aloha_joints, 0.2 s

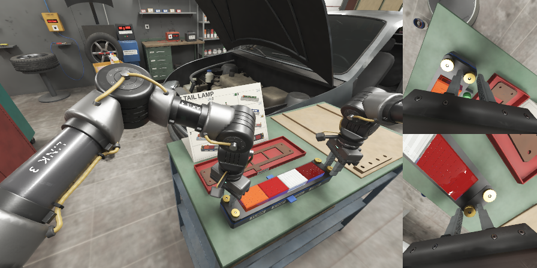R joints 108 29 -138 59 -63 33 -150, 643 -430 66, 0 0 -100, 100 2 0, 34. L joints 105 -6 -107 93 -71 14 150, 466 -32 65, 0 0 -100, 63 78 0, 34. Torso joints 764. Base. Camera 137 10 556, 80 10 -59, 12 -99 0
[1.831, -0.096, -1.871, 1.631, -1.233, 0.238, 2.620, 0.31, 1.884, 0.513, -2.414, 1.034, -1.091, 0.570, -2.621, 0.31, 0.764, 0.000, 0.000, 0.000]

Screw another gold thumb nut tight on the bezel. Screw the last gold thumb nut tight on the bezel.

[1.831, -0.097, -1.872, 1.630, -1.233, 0.239, 2.616, 0.00, 1.883, 0.513, -2.415, 1.032, -1.091, 0.570, -2.621, 0.00, 0.764, 0.000, 0.000, 0.000]
